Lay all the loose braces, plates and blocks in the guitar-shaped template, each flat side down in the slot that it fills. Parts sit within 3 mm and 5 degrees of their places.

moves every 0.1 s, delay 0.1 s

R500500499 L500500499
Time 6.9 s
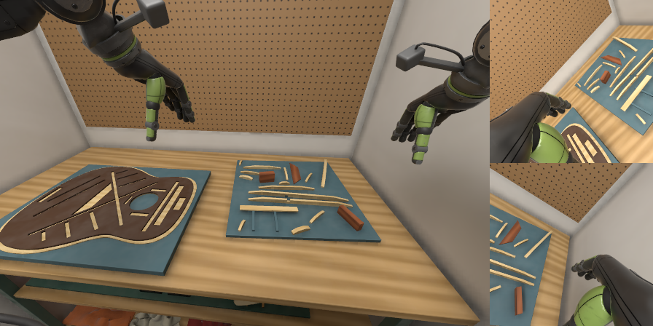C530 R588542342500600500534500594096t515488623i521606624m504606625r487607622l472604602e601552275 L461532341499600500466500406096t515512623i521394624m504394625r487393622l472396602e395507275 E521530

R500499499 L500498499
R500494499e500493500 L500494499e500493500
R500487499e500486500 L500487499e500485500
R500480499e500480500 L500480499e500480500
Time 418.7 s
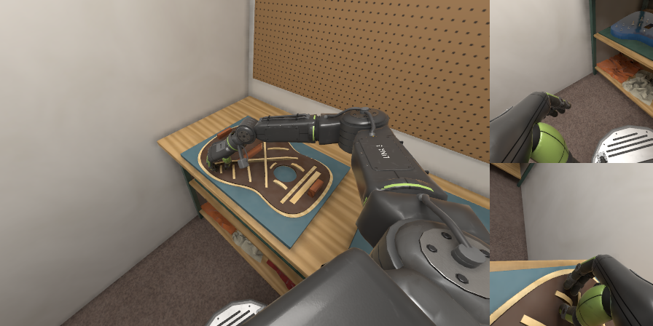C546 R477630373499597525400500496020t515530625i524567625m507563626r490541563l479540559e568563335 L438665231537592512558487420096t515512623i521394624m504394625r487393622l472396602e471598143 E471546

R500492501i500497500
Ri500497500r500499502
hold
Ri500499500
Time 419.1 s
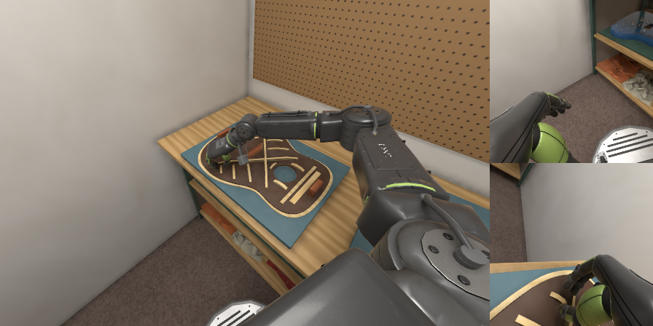C546 R477628373499597526400500496019t515530625i524564626m507563626r490540566l479540559e568562335 L438665231537592512558487420096t515512623i521394624m504394625r487393622l472396602e471598143 E471546

R500500500
R500495499
R500489499
R499483500
R499479500
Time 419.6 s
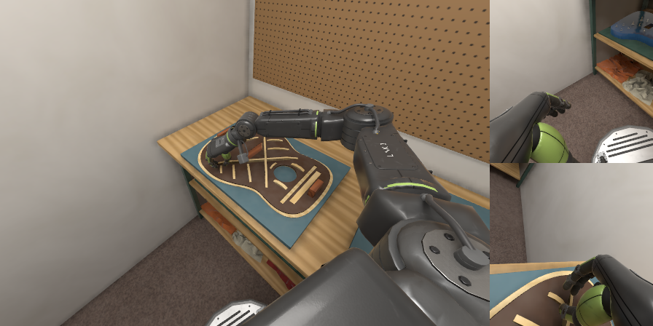C546 R477624373499597526400500497019t515530625i524564626m507563626r490540566l479540559e569561335 L438665231537592512558487420096t515512623i521394624m504394625r487393622l472396602e471598143 E471546

R500482500
R500489500e501493500
R500495500e498494501
hold
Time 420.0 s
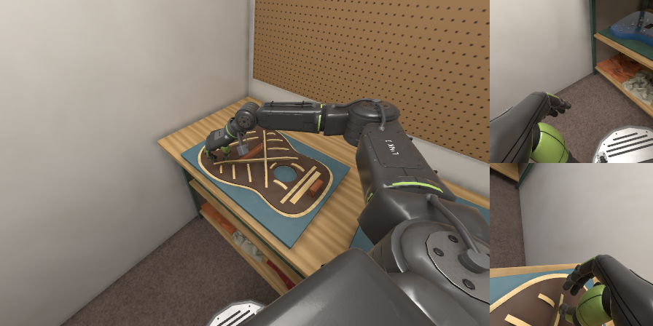C546 R477617373499597526400500497019t515530625i524564626m507563626r490540566l479540559e569558335 L438665231537592512558487420096t515512623i521394624m504394625r487393622l472396602e471597143 E471546

hold
hold
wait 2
Rt500499500i500502500m500499499
Rt500491501i499512502m499492494
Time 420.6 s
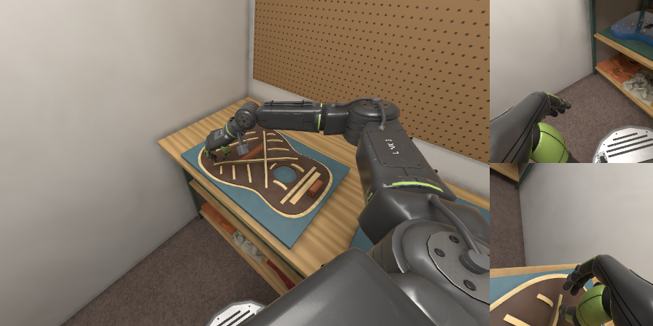C545 R477615375499597526400500497019t515530625i524564626m507563625r490540566l479540559e570555337 L438663233537592511557487419096t515512623i521394624m504394625r487393622l472396602e471595146 E471546

Rt499476502i496527502m498482476
Rt500465499i494534498m499483463
Rt500469497i494528496m500492462
hold
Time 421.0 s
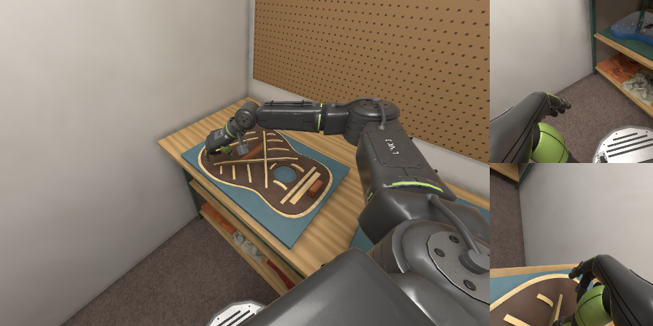C545 R477615375499597526400500497054t515501626i519596626m505544592r490540566l479540559e570555337 L438663233537592511557487419096t515512623i521394624m504394625r487393622l472396602e471595146 E471546

Rt500492498i497506498m501499489
Rm501499495
hold
hold
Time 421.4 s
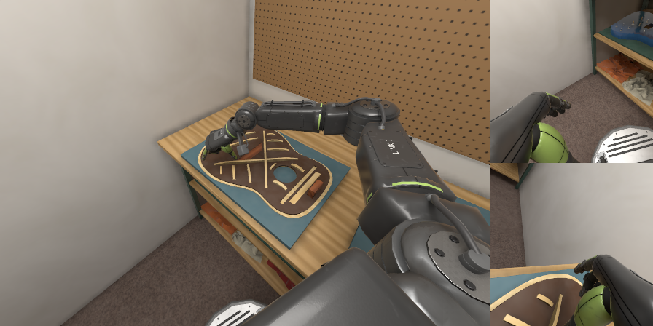C545 R477615375499597526400500497071t515488623i515606624m506543574r490540566l479540559e570555337 L438663233537592511557487419096t515512623i521394624m504394625r487393622l472396602e471595146 E471546

B499499497
B497498489
B495496478
B492493466
B489491454
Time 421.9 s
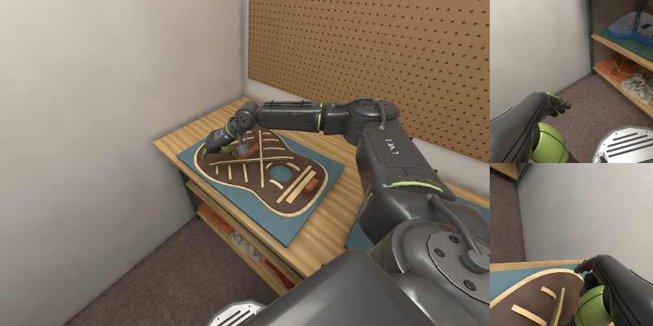C545 R480615375500597525400500498071t515488623i515606623m507543574r490540566l479540559e572555336 L439663234537592511557487419096t515512623i521394624m504394625r487393622l472396602e471595146 E471546

B486489445
B484488437
R500500499 B483487431
B482487426
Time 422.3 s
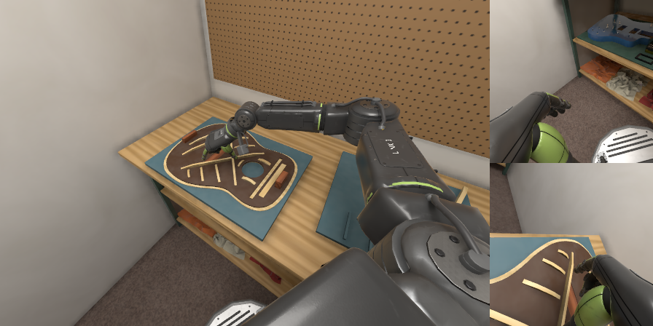C546 R481616376500597525400500499072t515488623i515606623m507543574r490540566l479540559e573557335 L439664235538592510556487418096t515512623i521394624m504394625r487393622l472396602e470596146 E471546

B481486424
B481486423
B481486423
B482486427
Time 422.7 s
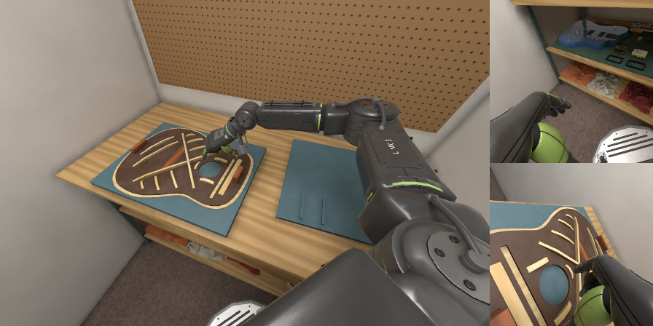C546 R481615375500597526400500500072t515488623i515606623m507543574r490540566l479540559e573555334 L438663234538592510555487418096t515512623i521394624m504394625r487393622l472396602e468595145 E471546

B483487433
B485489440
B487490448
B490492457
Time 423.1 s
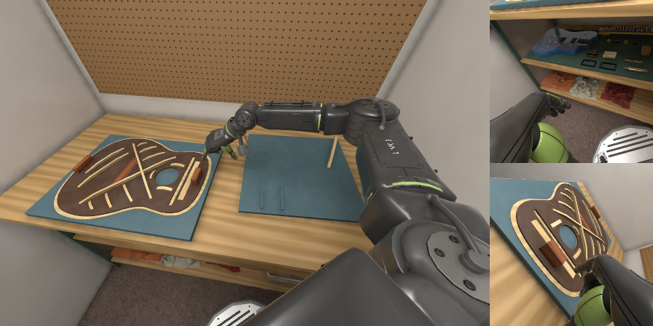C547 R481618373499597526400499500072t515488623i515606623m507543574r490540566l479540559e572558332 L438666232537592510555487418096t515512623i521394624m504394625r487393622l472396602e468598144 E471546

B492494468
B495496480
hold
hold
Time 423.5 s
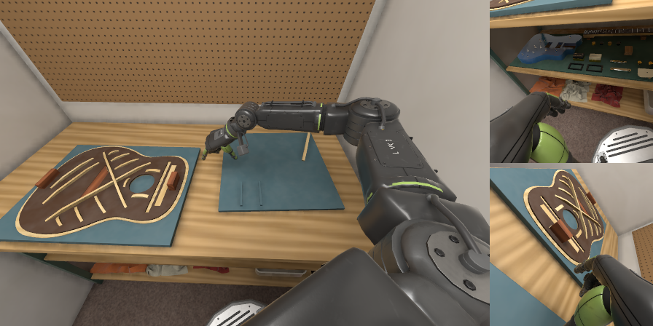C546 R476617375499597526400499498072t515488623i515606623m507543574r490540566l479540559e568558336 L435665233537592511557487419096t515512623i521394624m504394625r487393622l472396602e467597146 E471546

hold
B500500499
R505500502t500511501i499482502
R512500505
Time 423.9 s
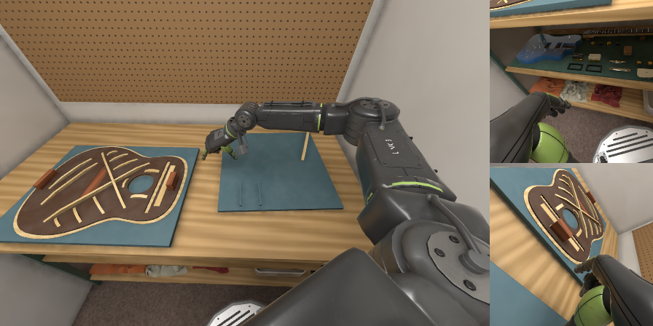C546 R476617375499597526400500498070t515489623i515605624m507543574r490540566l479540559e569558336 L435665233537592511557487419096t515512623i521394624m504394625r487393622l472396602e468597145 E471546

R521501510t500514501i500486501
R529501515t500512500i501489500
R536500519500501500500t500512500i500489500
R542501521501502500500t500512500i500489500
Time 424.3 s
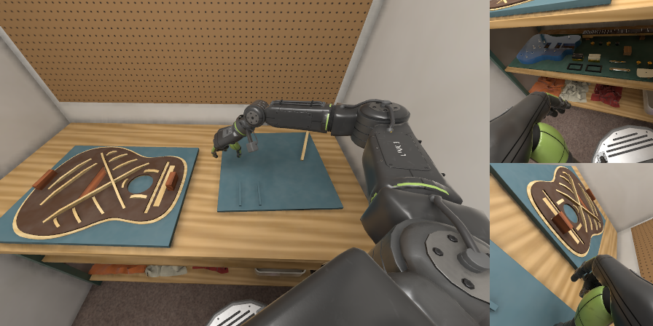C546 R484617379499597526400500498045t515504625i515585626m507543574r490540566l479540559e573559334 L435665233537592511557487419096t515512623i521394624m504394625r487393622l472396602e468597146 E471546

R544501522t500511500i500488500e523500489
R545501522501502500500t500510500i500488500e520499490
R545500522502503500500t500509500i500494500e520500489
R545501522502504500500t500509500i500496500e517502490
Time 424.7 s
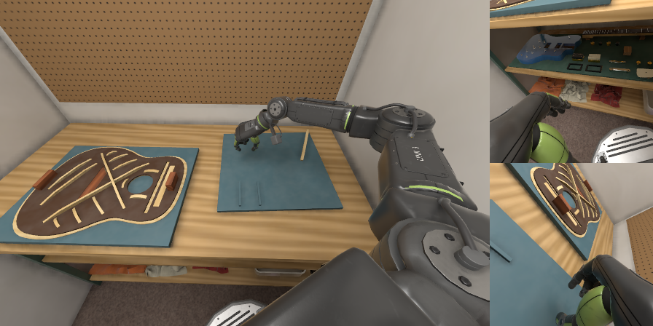C546 R503617388500596527400500500023t515518625i515570626m507543574r490540566l479540559e583559329 L435665233537592511557487419096t515512623i521394624m504394625r487393622l472396602e467597146 E471546

R544501522502504500500t501502499i501494498r500500499e514500492
R544500523502504500500t500503500i500498500r499500500
R544500522502505499500t500503499i500497499
R544500522503506499500t500507499i500495499m500500497r500501498l500500498
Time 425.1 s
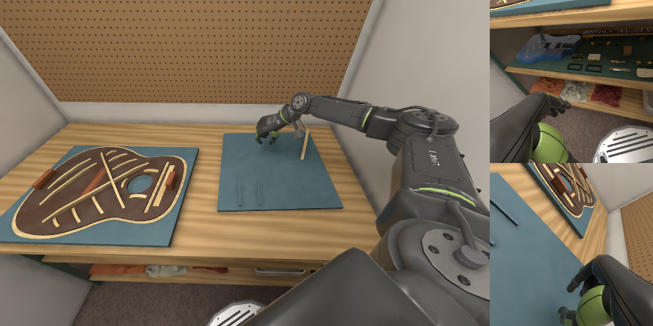C546 R524612398501595530400499505014t515525624i516564625m507543574r490540566l479540559e592553326 L438660232537592512558487420096t515512623i521394624m504394625r487393622l472396602e472592145 E471546

R544501523503506499500t500501500i500499500m499500500r500501500l500499500
R545501522503506499500t500503499i500497499m500500499r500500499l501500499
R544501522504507499500t500498501i500505501m500500502r500500501l501500501
R544501522504508499500e502500498
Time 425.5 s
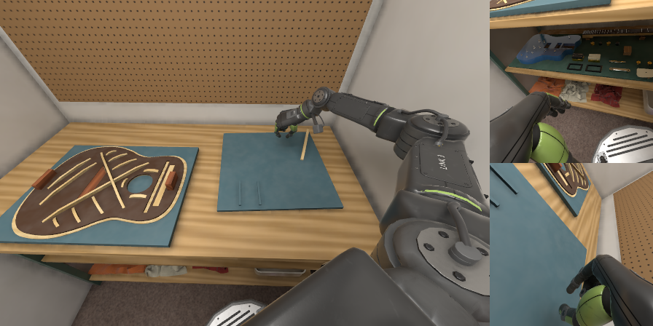C546 R544611408504594533401500514008t515529624i516561625m506543573r490540565l479539559e595554323 L438659232537592512558487420096t515512623i521394624m504394625r487393622l472396602e472591145 E471546

R544502523504508499500e498501501
R543504523504508499500e495502503
R539509520504508498500i499500500
R532512517504507498500
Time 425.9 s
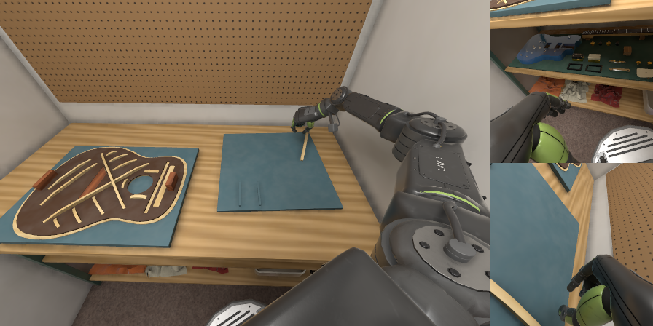C546 R563618417510592537404500527012t515527625i516566625m506543574r490540566l479539559e592561323 L435666233537592511557487419096t515512623i521394624m504394625r487393622l472396602e467597146 E471546

R522515511503505499500
R511515506
R503512502
hold
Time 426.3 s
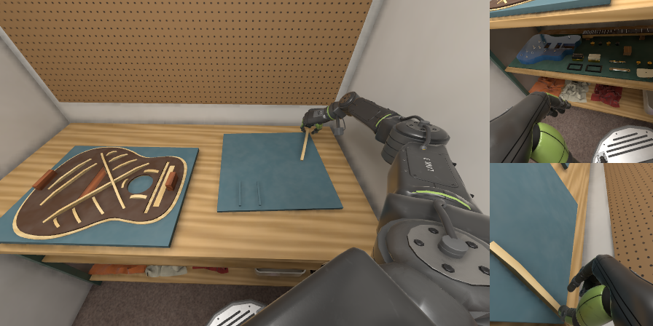C546 R574624422514591540406500534012t515527625i515566625m506543574r490540566l479539559e588565325 L435665233537592511557487419096t515512623i521394624m504394625r487393622l472396602e467597145 E471546

hold
hold
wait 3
R498500500
hold
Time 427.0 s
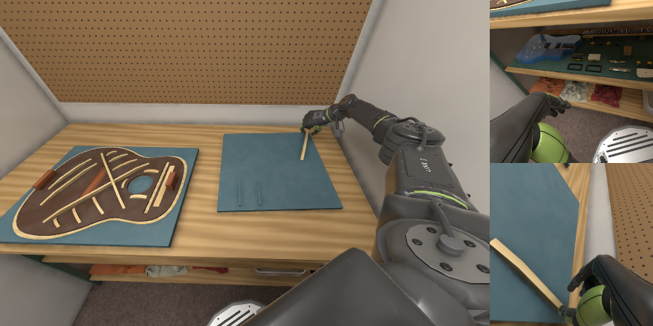C546 R574625422514591540406500534012t515527625i515566625m506543574r490540566l479539559e588566325 L435665233537592511557487419096t515512623i521394624m504394625r487393622l472396602e467597145 E471546

hold
hold
R498505496500501499500
R497509492501502499500
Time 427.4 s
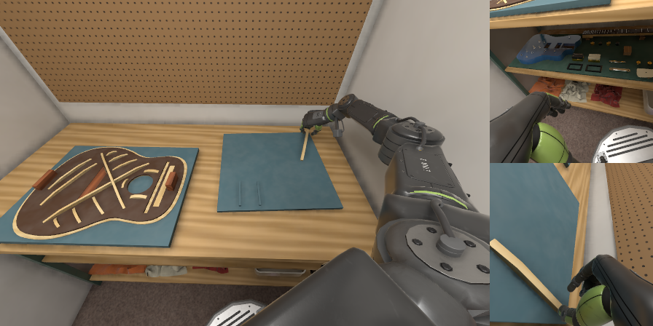C546 R573625423514591540406500534012t515527625i515566625m506543574r490540566l479539559e588566325 L435665233537592511557487419096t515512623i521394624m504394625r487393622l472396602e467597145 E471546

R498513491
R498514493
R498515496500501500500
R499514498
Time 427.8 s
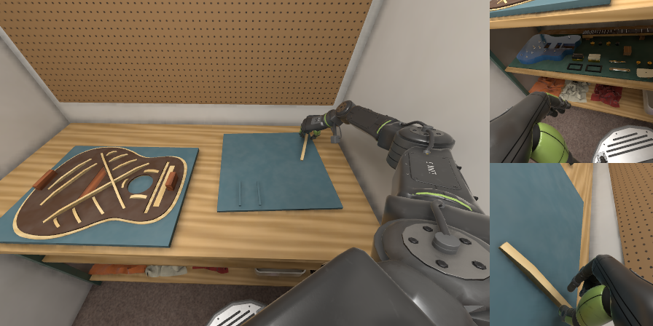C546 R572631420516590541407500536012t515527625i515566625m506543574r490540566l479539559e592567322 L435665233537592511557487419096t515512623i521394624m504394625r487393622l472396602e467597146 E471546

R499511499
R499508500
hold
hold
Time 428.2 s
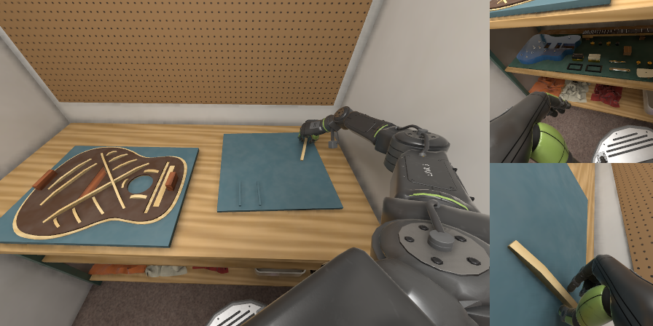C546 R572636419516590540407501536012t515527625i515566625m506543574r490540566l479539559e591569323 L435665233537592511557487419096t515512623i521394624m504394625r487393622l472396602e467597145 E471546

hold
Rt500506500i501495500
hold
Rt500506500i501495500
Rt500505500i500495500
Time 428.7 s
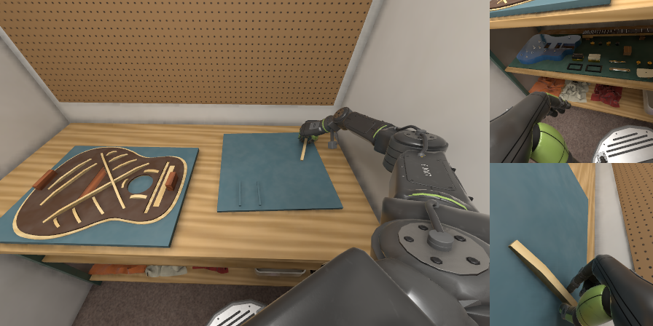C546 R572635419516590540407500536006t515532625i516562626m506543574r490540566l479539559e591569323 L435665233537592511557487419096t515512623i521394624m504394625r487393622l472396602e467597146 E471546

Rt500505500i500495500
Rt500503500i500499500
R500501500t500504498i501495498m500500499
Rt500507497i501492497m500500497r500500497l500500498
